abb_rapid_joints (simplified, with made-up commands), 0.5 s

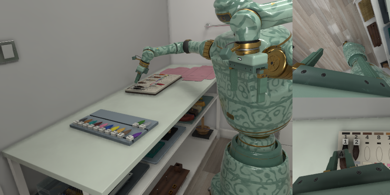R joints 120 94 -107 102 -132 78 21, 498 -594 90, 42 -23 -88, -51 -86 -1, 22. L joints 29 128 7 132 164 -99 67, 337 333 251, -4 0 -100, 1 -100 0, 110. Torso joints 193. Base. Camera 769 889 490, -20 -92 -33, -96 25 -10
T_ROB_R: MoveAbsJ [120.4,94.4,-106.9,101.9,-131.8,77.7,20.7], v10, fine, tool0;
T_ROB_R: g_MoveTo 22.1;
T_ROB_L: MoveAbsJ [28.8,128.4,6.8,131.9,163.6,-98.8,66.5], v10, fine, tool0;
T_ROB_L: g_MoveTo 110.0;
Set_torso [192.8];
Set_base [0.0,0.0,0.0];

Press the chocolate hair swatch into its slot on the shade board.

T_ROB_R: MoveAbsJ [123.3,96.7,-110.8,88.2,-131.0,75.4,20.3], v300, fine, tool0;
T_ROB_R: g_MoveTo 0.1;
T_ROB_L: MoveAbsJ [28.7,128.4,6.8,131.9,163.6,-98.8,66.5], v10, fine, tool0;
Set_base [-0.1,0.0,0.0];
